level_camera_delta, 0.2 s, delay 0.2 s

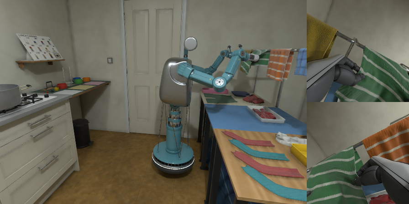R 819 71 1415, 45 34 83, 88 0 -48, 0, tips 15 42 126, 20 53 126, 3 49 126. L 865 66 1624, 14 33 -93, -99 -1 -15, 0, tips 24 -48 122, 29 -62 128, 5 -42 123. Base. Camera 1322, 0 29 96, 100 0 0

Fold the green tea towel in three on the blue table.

R497499500500500500500t503524491i500483493m501492496 L510504496501499500500t493488494i491527491m500501499 B500500500
